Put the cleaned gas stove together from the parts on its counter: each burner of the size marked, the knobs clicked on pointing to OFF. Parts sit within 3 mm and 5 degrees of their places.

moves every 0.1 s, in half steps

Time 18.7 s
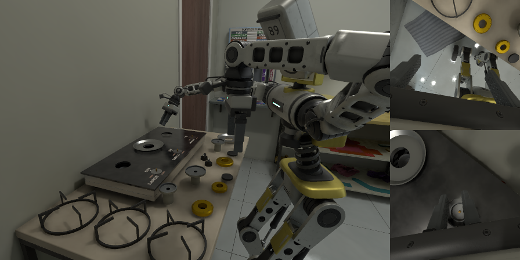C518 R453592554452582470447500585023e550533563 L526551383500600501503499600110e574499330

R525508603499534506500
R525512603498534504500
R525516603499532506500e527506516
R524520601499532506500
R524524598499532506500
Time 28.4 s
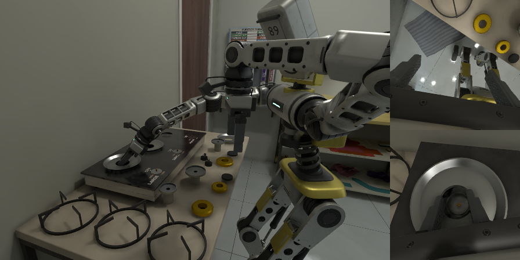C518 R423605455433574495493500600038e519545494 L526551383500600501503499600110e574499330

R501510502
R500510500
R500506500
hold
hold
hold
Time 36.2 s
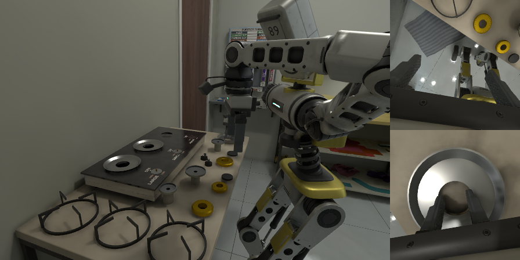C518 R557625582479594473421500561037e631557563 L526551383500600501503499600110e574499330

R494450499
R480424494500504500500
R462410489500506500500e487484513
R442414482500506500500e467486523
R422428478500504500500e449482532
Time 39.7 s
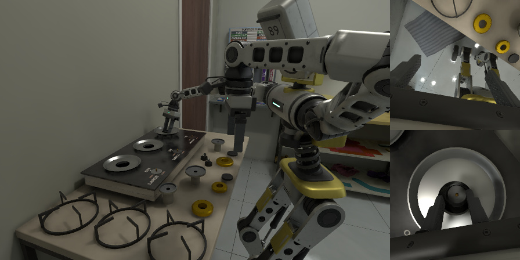C518 R459605554474594478435500576037e543536558 L526551383500600501503499600110e574499330

R500506500
R500508500
R502510499
R502510499
R501510502
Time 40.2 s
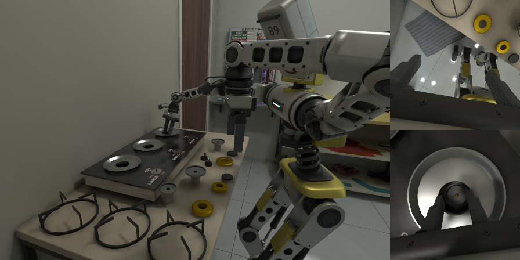C518 R459607554474594478435500576037e543538558 L526551383500600501503499600110e574499330

R500508500
R500504500
hold
hold
R500504500500500500490
R500504500500500500490
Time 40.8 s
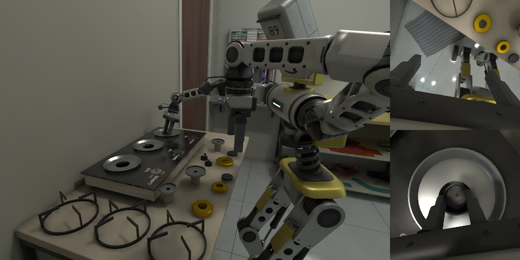C518 R459608554474594478435500576027e543538557 L526551383500600501503499600110e574499330

R501506502502500499490
hold
hold
hold
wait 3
R500484500
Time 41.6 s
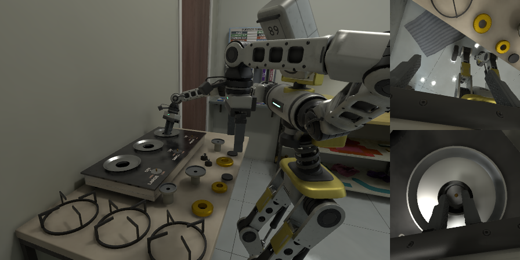C518 R459608554474594478435500576024e543538557 L526551383500600501503499600110e574499330

R504468500
R527456495498498501500
R553452490498496501540
R576460485498494504540
R591476480496492505540
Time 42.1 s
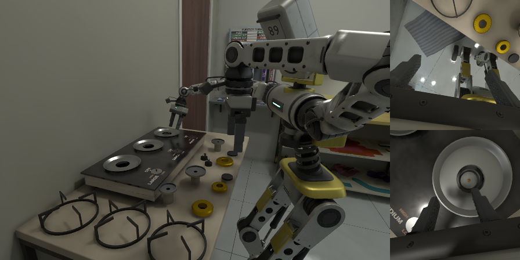C518 R472597551472593476433499574065e556532566 L526551383500600501503499600110e574499330

R600486479495492503538
R600492479497492502500
R599496477497492502500
R599498477495492503500
R602504478494492502500
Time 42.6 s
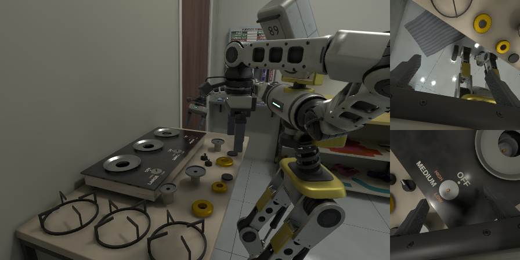C518 R500595545471591471428499569094e584537576 L526551383500600501503499600110e574499330

R601508481494492502500
R600512479497490502500e600540494
R600516479497490502500e599546485
R596524480495492503500e598540476
R588534482494492502500e591530471
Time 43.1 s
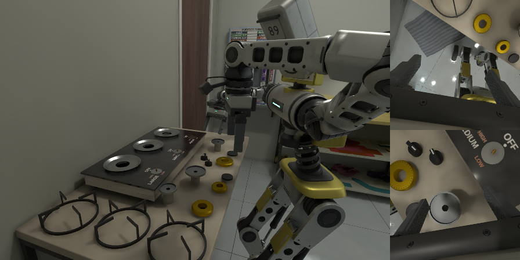C518 R528600540470589465422499563094e612548573 L526551383500600501503499600110e574499330

R562542487e561520476
R533546493
R512530497500498500500
hold
hold
hold
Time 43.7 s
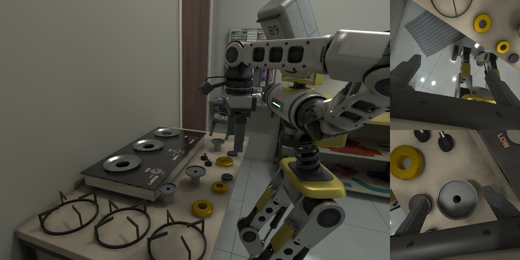C518 R534607538471588463421499561094e621551570 L526551383500600501503499600110e574499330

hold
hold
R500502500
hold
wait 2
R498512501
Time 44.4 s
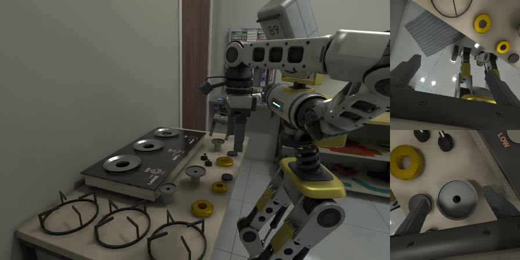C518 R534608538471588463421499561094e621551570 L526551383500600501503499600110e574499330

R500524500
R500526500
R500520500
R500514500
R500510500
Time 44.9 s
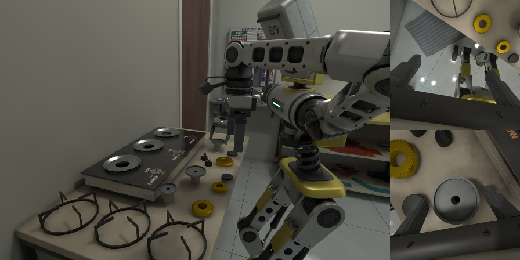C518 R534613538471588463421500561094e620550570 L526551383500600501503499600110e574499330

hold
hold
R500500500500500500475
hold
hold
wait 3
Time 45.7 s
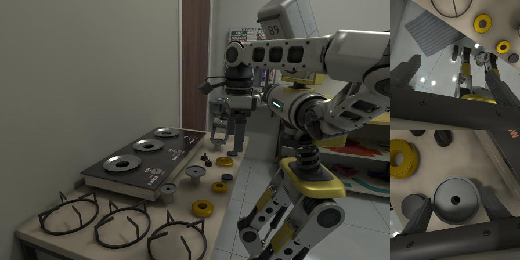C518 R534614538471588463421500561078e620550571 L526551383500600501503499600110e574499330

R500480500
R496456500e505508497
R483432503e492504503
R468414506e476498511
R447418510e449486520
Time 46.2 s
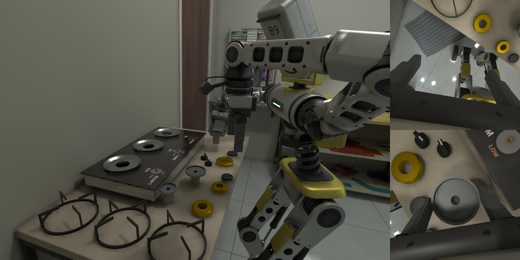C518 R532602539471588463421499561078e618550571 L526551383500600501503499600110e574499330

R429430514e423476525
R415444516
R409456517
R404468520
R401478520
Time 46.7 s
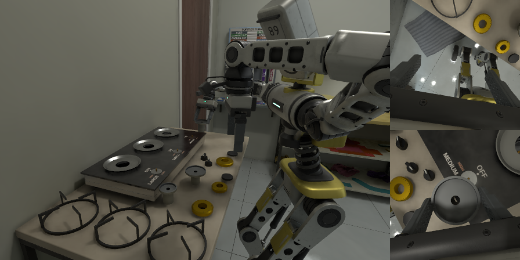C518 R507585544471588463421500561078e594540576 L526551383500600501503499600110e574499330

R401486520
R400492521
R398498522e405464477
R400504521e403470469
R401510523e404482461
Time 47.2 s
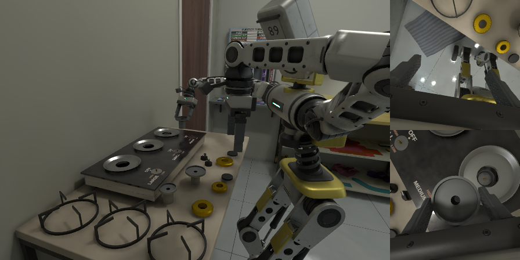C518 R482583549471588463421500561078e567531571 L526551383500600501503499600110e574499330

R402522521
R413540519
R431556515
R464560511
R490552506
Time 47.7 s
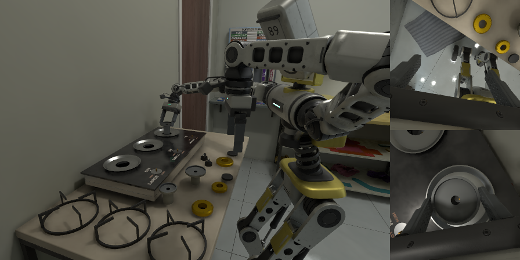C518 R459593553471588463421500561078e544535558 L525551383500600501503499600110e574499330

R500530504
R502510503
hold
hold
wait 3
R502500499
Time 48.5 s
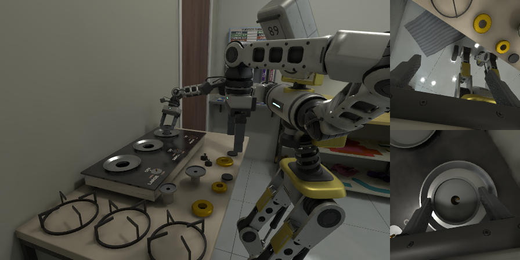C518 R459598553471588463421500561078e544537558 L526551383500600501503499600110e574499330

hold
hold
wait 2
R501502502
hold
R500504500
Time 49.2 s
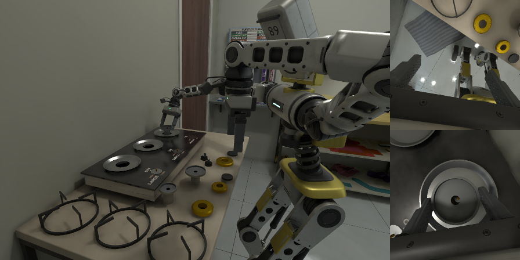C518 R459599553471588463421500561078e544537559 L526551383500600501503499600110e574499330

R500504500
R500504500
R500506500
R500508500
R500510500
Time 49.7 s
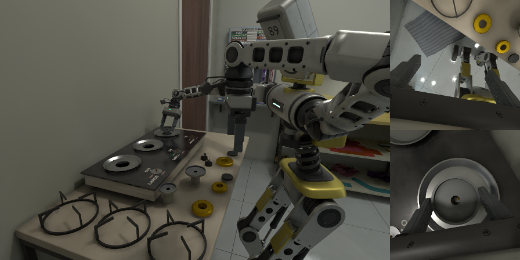C518 R459601553471588463421500561078e544538558 L526551383500600501503499600110e574499330

R500510500
R500510500
R500512500
R500512500
R500508500
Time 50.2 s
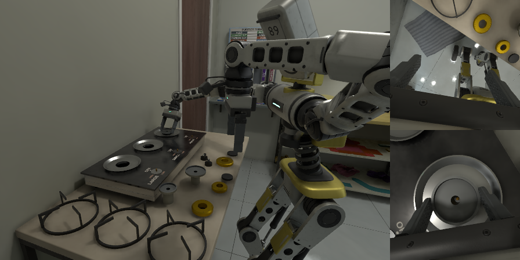C518 R459604554471588463421500561078e544540558 L526551383500600501503499600110e574499330

hold
hold
R502502499500500500515
hold
hold
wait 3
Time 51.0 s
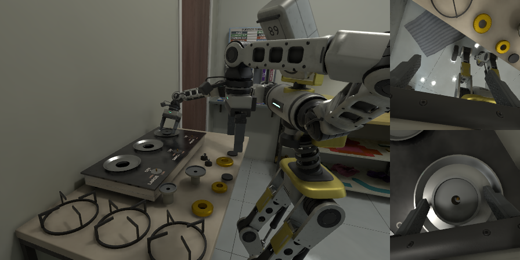C518 R459604553471588463421499561093e544540558 L526551383500600501503499600110e574499330

R500484500
R501468494500502500500
R504456469500508500500
R506452439498514501490
R509458416499518503500
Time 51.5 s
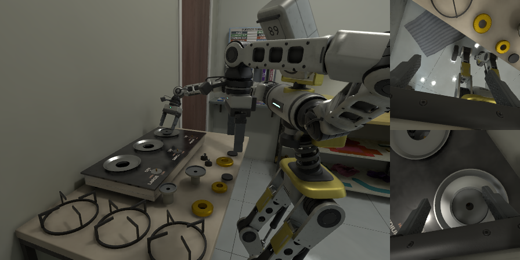C518 R460594544467588465426499567082e548534562 L526551383500600501503499600110e574499330

R510472404498520501500e520460509
R511480398497522502500e508464502
R511484398497522502500
R513488397498522501500
R512492395498524501500
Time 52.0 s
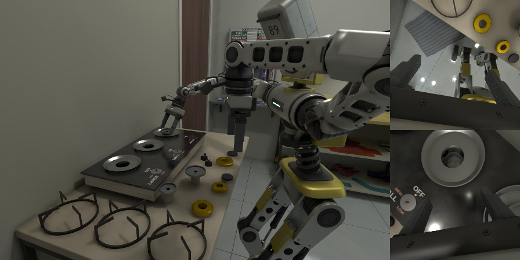C518 R463589516459587472441499581083e550525561 L526551383500600501503499600110e574499330

R512494395497524502500e474478474
R511494398497522502500
R511496398497522502500
R511498398498524501500
R512502400498524501500
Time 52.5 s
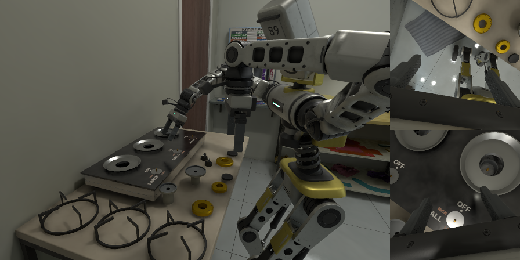C518 R467588487452585480460499592083e540517550 L526551383500600501503499600110e574499330

R512502400497524502500
R512504400497524502500
R511506398498524501500e453488411
R511508398499524503500e457490402
R512508400499522503500e461502401
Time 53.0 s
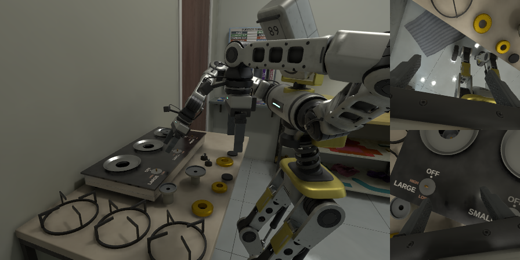C518 R470590459446584491481499598083e527514527 L526551383500600501503499600110e574499330

R512512400499522503500e468508397
R514518402499522503500e474514391
R512520400498522504500e482522389
R514526402499522503500e491530388
R512536407499522503500e499538390
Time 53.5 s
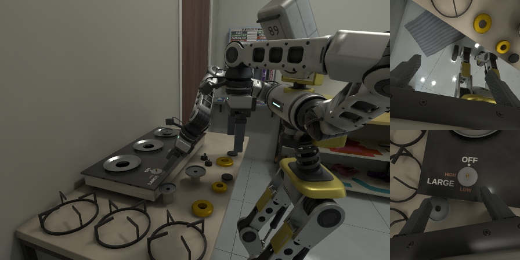C518 R474596431444583502503499600083e521519497 L526551383500600501503499600110e574499330

R513544416499522503500
R509550443499516503500
R504550469498508501500e499562465
R501532490
R500512500500500500500
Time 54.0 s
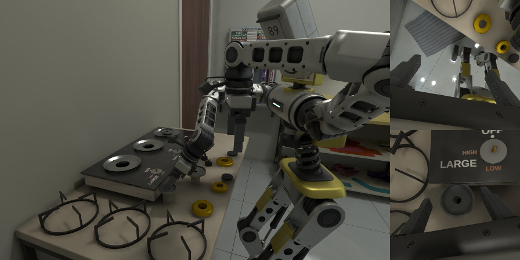C518 R475607421443582508514500599083e522533480 L525551383500600501503499600110e574499330

R500500500
hold
R500502500
R498512501
R500522500
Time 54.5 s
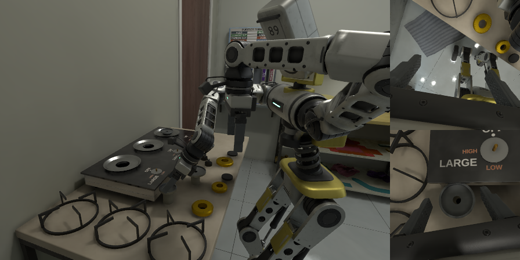C518 R475609421443582508513500599083e522533480 L526551383500600501503499600110e574499330

R500524500
R500522500e498524501
R500514500e497526507
R498508501e496516505
R498504501e499508503
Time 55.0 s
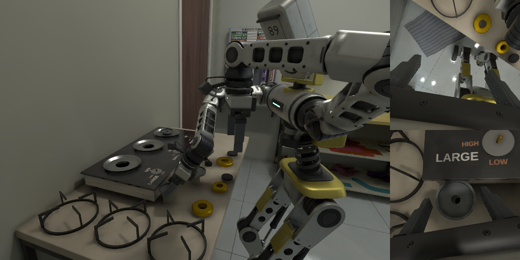C518 R475613421443582508513500599083e521539480 L526551383500600501503499600110e574499330

hold
hold
R502500499500500500474
hold
hold
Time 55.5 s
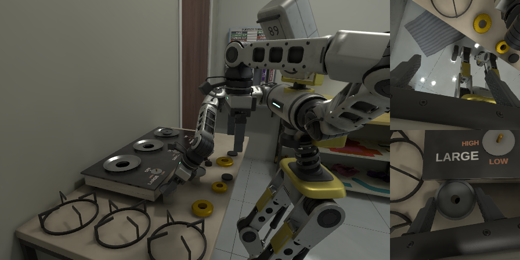C518 R475613420443582508513500599065e521539480 L526551383500600501503499600110e574499330

hold
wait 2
R500478500
R500452500
R500426500
R499406503
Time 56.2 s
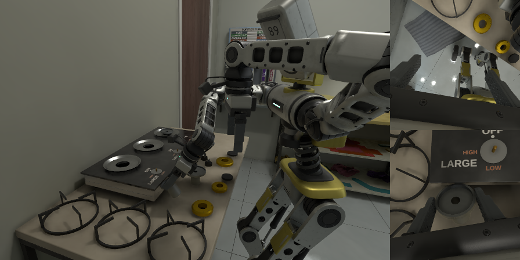C518 R476604420443582508513500599065e521533482 L526551383500600501503499600110e574499330

R492400517
R487404532
R478420554
R469440574
R464460589
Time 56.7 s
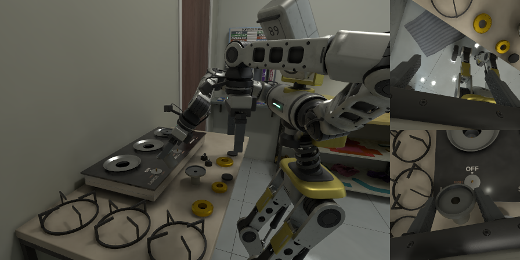C518 R471580432443582508513500599065e521520496 L526551383500600501503499600110e574499330

R463472595
R461484596
R459492597e510494576
R460498598e513498572
R462504597e515504569
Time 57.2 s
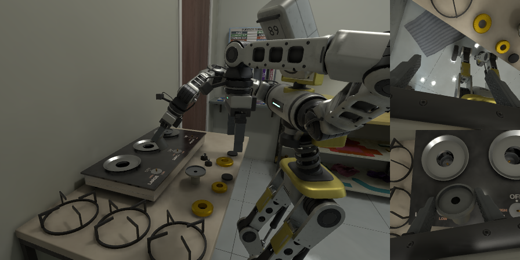C518 R460576459443582508513500599065e523518518 L526551383500600501503499600110e574499330

R462510597
R459512597
R461516596
R461520596
R463526595
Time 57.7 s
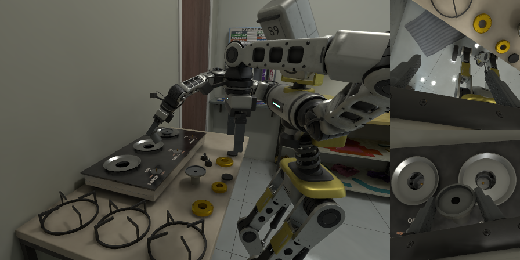C518 R449580486443582508513500599065e528523534 L526551383500600501503499600110e574499330

R463532592
R469548581e510526527
R475560565e506526517
R486562535
R495554510
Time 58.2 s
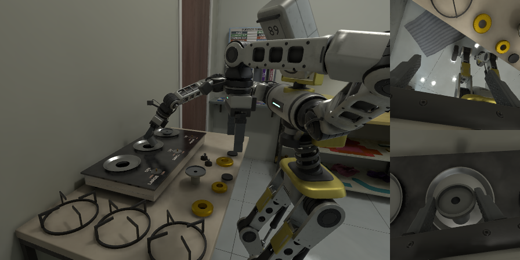C518 R441594505443582508513500599065e530530541 L526551383500600501503499600110e574499330

R501530497
R508524497
hold
hold
R516502499
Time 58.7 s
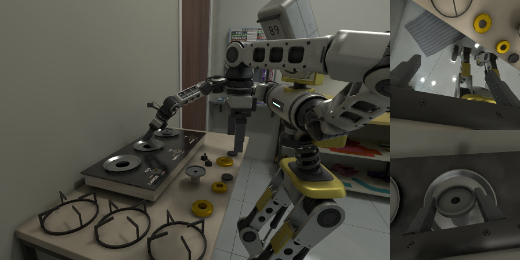C518 R440595505441580508513500599065e529532541 L526551383500600501503499600110e574499330

R525480503501498497500
R552464515502490506500
R580456525501482516500
R596466529500478519500
R599478530501476521500e599506586
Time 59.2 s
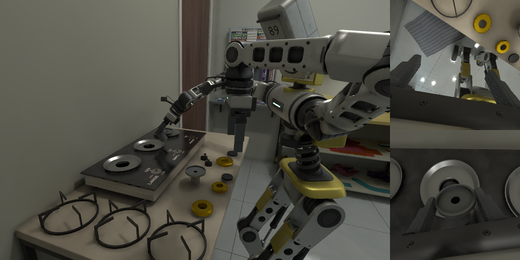C518 R457587510434575501502500600065e544528557 L526551383500600501503499600110e574499330

R601486529499476522500e611516579
R603490527497476521500
R603496527496478519500
R603500527496478519500
R603504527497476521500
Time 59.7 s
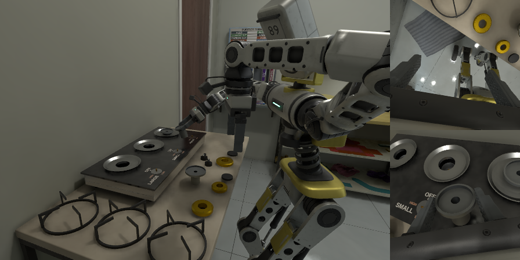C518 R485585518422560484480500598065e579537575 L525551383500600501503499600110e574499330

R603510527496476519500
R601516526493476519500e663534485
R599522525491478520500e647508471
R585526522493480519500e597468474
R570528522495484515500e547436485 Le498498501
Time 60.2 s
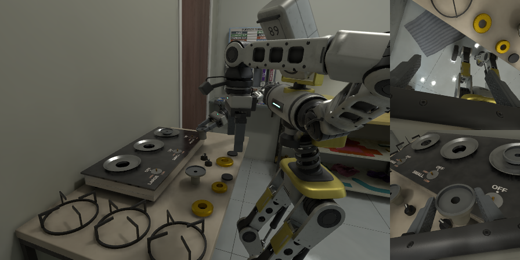C518 R512590525417543464460500591065e619540572 L526551383500600501503499600110e574499330

R562538520494484513500e507440493
R554560518494482516500e484474505
R548576508492480514500e460504516
R527570505e445516518
R507554500498496501500e444512516
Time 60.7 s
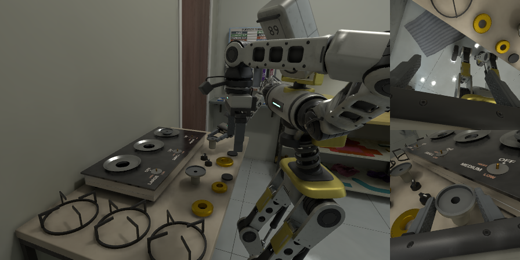C518 R525606529419531450447499585065e614534573 L526551383500600501503499600110e574499330

R499528498
hold
hold
hold
R500500500
hold
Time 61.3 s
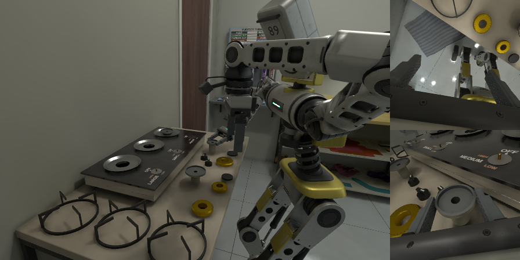C518 R525610529420531449447500585065e609535575 L526551383500600501503499600110e574499330

R500504500
R500508500
R500510500
R500510500
R500510500e482502502
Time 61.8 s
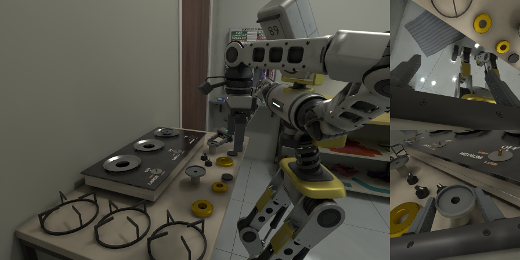C518 R525612529420531449447500585065e607536575 L526551383500600501503499600110e574499330

R500510500
hold
hold
R500500500500500500500
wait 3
R500500500500500500516
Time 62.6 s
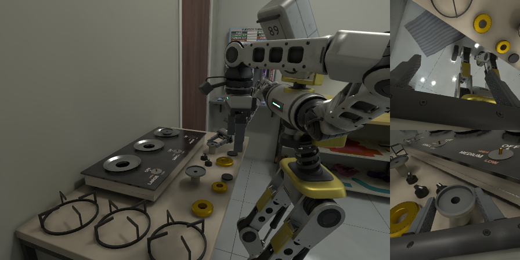C518 R525613529419531449447499584065e606536575 L526551383500600501503499600110e574499330

hold
hold
hold
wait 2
R500484500
R501468494500498500500
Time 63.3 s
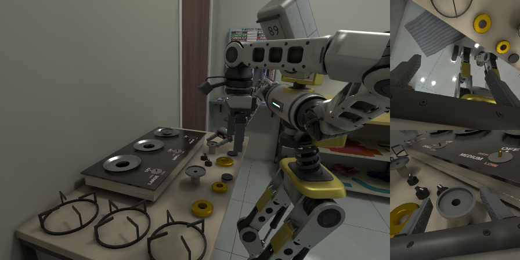C518 R525610529420531449446499584081e607535575 L525551383500600501503499600110e574499330

R496458467504492495500
R491456437507486489513
R489466415510482486500
R487478404512480485500
R486486407512480485500
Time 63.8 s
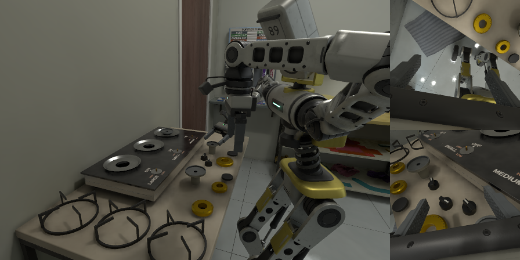C518 R523602511430542442436499577094e608533575 L526551383500600501503499600110e574499330

R490492417511480488500
R491496418511480488500
R488498410513480487500
R485498405516480488500
R486502400518480487500e354506486
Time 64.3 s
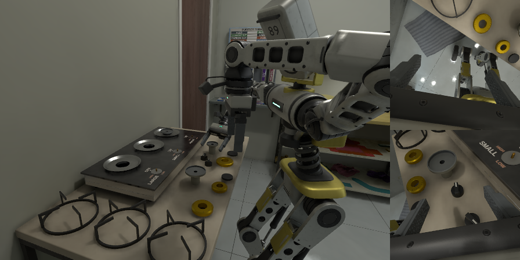C518 R519600484450559436421499561094e587542576 L526551383500600501503499600110e574499330

R486502400518478487500e344496466
R486502400519478488500e344486447
R485504398517478489500
R487506397517478489500
R487508397520476490500e376472394
